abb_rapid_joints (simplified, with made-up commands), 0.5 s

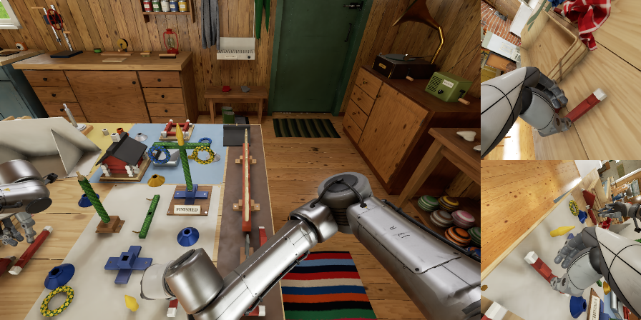R joints 70 15 -100 123 20 -69 40, 378 174 56, 40 -8 -91, 0 100 -9, 27, tips 15 29 134, 26 72 135, 6 73 135, -11 44 71. L joints 60 84 -92 96 68 -81 118, 506 649 62, -26 -9 -96, 1 -100 9, 27, tips 15 -29 134, 26 -72 136, 7 -73 135, -11 -44 71. Torso joints 714. Base. Head 0 38. Camera 142 4 646, 79 0 -62, 0 -100 0
T_ROB_R: MoveAbsJ [70.2,14.6,-99.8,123.4,19.7,-68.8,39.7], v10, fine, tool0;
T_ROB_R: g_MoveTo 26.8;
T_ROB_R: Set_thumb [15.1,29.5,133.9];
T_ROB_R: Set_index [25.6,72.3,135.2];
T_ROB_R: Set_middle [6.5,72.7,135.0];
T_ROB_R: Set_ring [-10.6,43.6,70.9];
T_ROB_L: MoveAbsJ [60.4,84.2,-92.3,95.9,67.9,-80.9,118.3], v10, fine, tool0;
T_ROB_L: g_MoveTo 27.3;
T_ROB_L: Set_thumb [15.0,-28.9,134.2];
T_ROB_L: Set_index [25.9,-72.3,135.9];
T_ROB_L: Set_middle [6.9,-72.6,135.2];
T_ROB_L: Set_ring [-10.8,-43.6,71.2];
Set_torso [714.4];
Set_base [0.0,0.0,0.0];
Set_head [0.0,37.7];

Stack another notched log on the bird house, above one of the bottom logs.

T_ROB_R: MoveAbsJ [69.6,14.4,-100.1,122.5,19.7,-68.0,39.5], v10, fine, tool0;
T_ROB_R: g_MoveTo 27.1;
T_ROB_R: Set_thumb [15.3,29.5,134.0];
T_ROB_R: Set_index [25.6,72.2,135.1];
T_ROB_R: Set_ring [-10.6,43.7,70.6];
T_ROB_L: MoveAbsJ [59.3,83.1,-92.5,95.0,66.9,-80.0,118.9], v20, fine, tool0;
T_ROB_L: g_MoveTo 27.8;
T_ROB_L: Set_thumb [15.2,-28.2,134.1];
T_ROB_L: Set_middle [6.9,-72.5,135.1];
T_ROB_L: Set_ring [-10.8,-43.0,70.5];
Set_base [-0.2,0.0,0.0];
Set_head [-0.1,37.8];
